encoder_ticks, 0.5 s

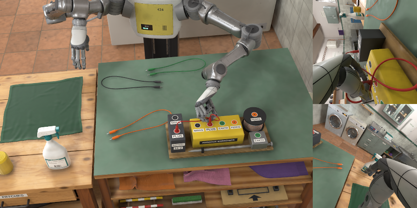R joints 94 64 -46 81 -103 97 -145, 661 -236 297, 0 0 -100, 100 0 0, 104, tips 9 -10 133, 25 112 135, 7 113 135, -11 113 131. L joints 71 70 -68 97 44 -37 -8, 829 352 114, 69 41 -59, -53 85 -4, 0, tips 18 -39 122, 20 -61 124, 7 -49 68, -11 -47 60. Torso joints 560. Base. Camera 1938 322 1459, -66 -12 -74, -14 99 -4
3117,2772,1528,2971,872,3152,402,104,9,-10,133,25,112,135,7,113,135,-11,113,131,2851,2844,1279,3153,2544,1629,1960,0,18,-39,122,20,-61,124,7,-49,68,-11,-47,60,560,0,0,2048

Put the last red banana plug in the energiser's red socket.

3117,2771,1527,2969,872,3152,401,104,9,-10,133,25,112,135,7,113,135,-11,113,131,2841,2842,1280,3151,2535,1633,1964,1,23,-74,102,27,-28,98,7,-48,68,-11,-46,61,560,0,0,2048
